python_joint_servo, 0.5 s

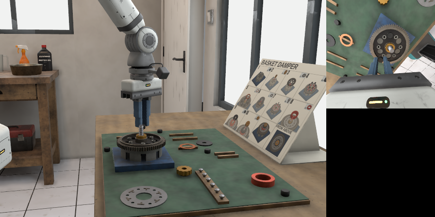R joints -35 34 107 0 39 80, 482 298 929, 0 0 -100, -70 -71 0, 15. Torso joints 539. Base. Camera 522 -593 1155, 2 98 -21, 100 -2 0
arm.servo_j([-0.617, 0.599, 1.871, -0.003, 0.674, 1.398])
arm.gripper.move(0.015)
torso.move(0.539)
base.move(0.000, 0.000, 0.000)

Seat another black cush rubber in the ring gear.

arm.servo_j([-0.620, 0.580, 1.973, -0.005, 0.591, 1.495])
arm.gripper.move(0.000)
